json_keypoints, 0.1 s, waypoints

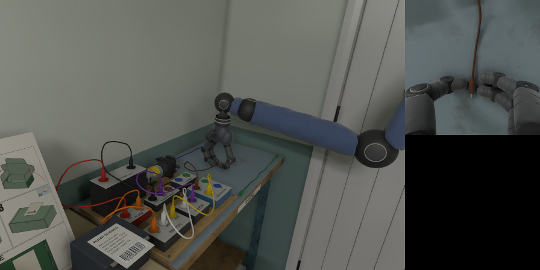R 806 -467 822, 0 0 -100, 79 -61 0, 20, tips 0 -22 158, 15 20 160, -15 21 160. Base. Camera 742 553 1304, 13 -94 -33, -98 -16 8
{"arm": {"points": [805.8, -467.1, 942.1, 789.7, -454.8, 822.1, 821.3, -479.3, 822.0], "thumb": [0.0, -22.0, 158.2], "index": [15.2, 20.5, 159.9], "middle": [-15.2, 20.5, 159.8]}, "base": [0.0, 0.0, 0.000]}

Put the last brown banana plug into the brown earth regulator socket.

{"arm": {"points": [805.2, -466.7, 938.7, 789.0, -454.0, 818.7, 821.2, -478.9, 818.7], "thumb": [0.0, -21.9, 158.2], "index": [15.2, 21.3, 160.2], "middle": [-15.2, 20.4, 160.2]}}
